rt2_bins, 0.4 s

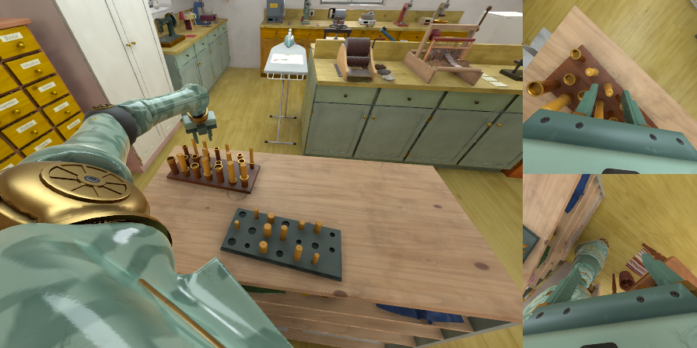R 329 -336 368, 0 1 -100, 0 -100 -1, 110. L 417 718 135, 13 28 -95, 92 -40 0, 42. Base. Camera 95 59 613, 50 51 -70, 71 -70 0

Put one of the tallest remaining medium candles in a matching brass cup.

0 128 128 128 128 128 128 0 124 85 163 125 130 99 157 128 128 128
